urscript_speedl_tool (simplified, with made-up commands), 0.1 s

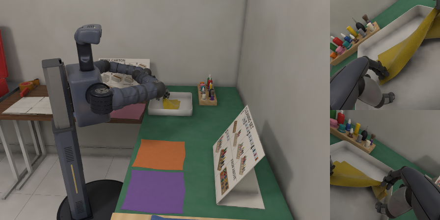R -34 730 1647, 22 97 12, 98 -21 -7, 37, tips 15 21 124, 24 73 125, 7 73 125, -10 40 66, -22 39 59. L -24 817 1817, 5 99 -11, -100 6 4, 38, tips 15 -20 125, 24 -73 126, 6 -73 125, -10 -41 66, -21 -39 59. Base. Camera 842, 0 45 89, 100 1 0

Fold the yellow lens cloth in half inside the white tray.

right: speedl(in_tool([0.000, 0.000, 0.000, 0.00, 0.00, 0.00]), a=5)
right: rq_move(157)
right: set_thumb([0.000, 0.000, 0.000])
right: set_index([0.000, 0.000, 0.000])
right: set_middle([0.000, 0.000, 0.000])
right: set_ring([0.000, 0.000, 0.000])
right: set_little([0.000, 0.000, 0.000])
left: speedl(in_tool([-0.004, 0.001, 0.021, 0.00, 0.00, 0.00]), a=5)
left: rq_move(153)
left: set_thumb([0.000, 0.000, 0.000])
left: set_index([0.000, 0.000, 0.000])
left: set_middle([0.000, 0.000, 0.000])
left: set_ring([0.000, 0.000, 0.000])
left: set_little([0.000, 0.000, 0.000])
set_base([0.000, 0.000, 0.00])
